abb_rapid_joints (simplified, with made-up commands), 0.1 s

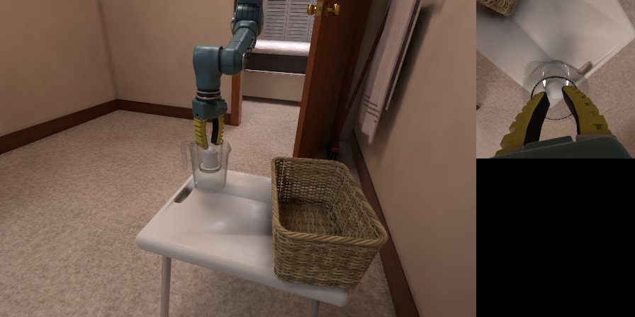R joints -6 -58 57 78 0 -78 -54, 181 -41 568, -1 0 -100, 87 -50 -1, 27. Torso joints 342. Base. Camera 805 215 871, -86 -23 -46, -28 96 4
MoveAbsJ [-6.1,-57.6,56.7,78.1,0.2,-77.6,-53.9], v10, fine, tool0;
g_MoveTo 27.2;
Set_torso [342.0];
Set_base [0.0,0.0,0.0];

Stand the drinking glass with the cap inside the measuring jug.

MoveAbsJ [-6.2,-52.0,51.9,71.5,0.1,-71.4,-53.9], v300, fine, tool0;
g_MoveTo 29.6;
Set_base [0.2,0.0,0.0];
